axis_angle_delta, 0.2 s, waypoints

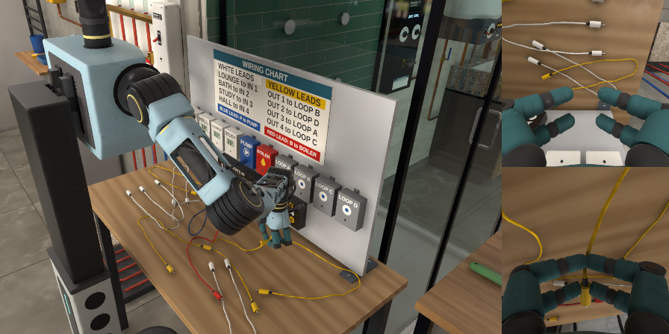R 364 -302 99, -4 1 -100, -27 -96 0, 0, tips 19 -5 109, 19 6 109, -19 11 107, -19 -12 108. L 353 337 203, 3 0 -100, 0 100 0, 24, tips 19 20 109, 19 -20 109, -19 -20 109, -19 20 109. Base. Camera -283 -987 884, 55 68 -49, 78 -63 1

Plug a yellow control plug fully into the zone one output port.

right position: 1.1 3.0 2.3; rotation: 0.02 0.02 1.00 23.5; thumb: 0.0 1.3 -1.2; index: 0.0 -1.9 -1.9; middle: 0.0 -1.7 -1.5; ring: 0.0 1.8 -1.6
left position: 0.0 0.0 0.0; rotation: -0.91 -0.42 -0.01 0.1; gripper: 2.4; thumb: 0.0 0.1 0.0; index: 0.0 -0.1 0.0; middle: 0.0 0.0 0.0; ring: 0.0 0.1 0.0
base: 0.0 0.0 0.0
